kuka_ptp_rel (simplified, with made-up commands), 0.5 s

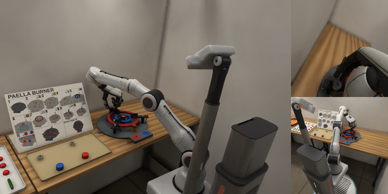R joints -22 46 45 -83 127 71, 737 115 84, 10 -6 -99, -9 -99 5, 36, tips 20 38 177, 34 95 178, 9 95 178, -14 57 89, -30 56 83. Torso joints 301. Base. Camera -480 796 760, 72 -57 -39, -58 -81 12

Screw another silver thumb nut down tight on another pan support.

PTP_REL {A1 -1.43, A2 -1.38, A3 -1.98, A4 -2.79, A5 3.22, A6 -5.25}
GRIP(41.0)
SET_thumb({thumb_x 0.7, thumb_y -3.1, thumb_z -0.1})
SET_index({index_x 0.0, index_y 3.1, index_z 0.0})
SET_middle({middle_x 0.0, middle_y 3.1, middle_z 0.0})
SET_ring({ring_x 0.0, ring_y -0.1, ring_z 3.1})
SET_little({little_x 0.0, little_y 0.0, little_z 1.2})
